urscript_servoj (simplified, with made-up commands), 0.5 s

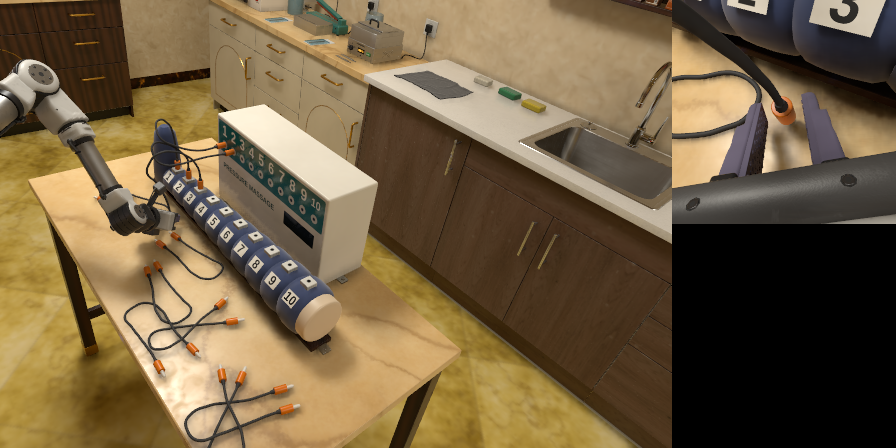R joints -50 101 133 126 -23 -86 42, 722 114 832, 66 51 -55, 62 -79 1, 30. Torso joints 671. Base. Camera 281 -960 1687, 58 56 -59, 75 -64 13
servoj([-0.8651, 1.7638, 2.3141, 2.2057, -0.4076, -1.5040, 0.7354])
rq_move(186)
set_torso([0.671])
set_base([0.000, 0.000, 0.0000])

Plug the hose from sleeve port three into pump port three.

rq_move(255)
set_base([0.000, 0.000, 0.0002])
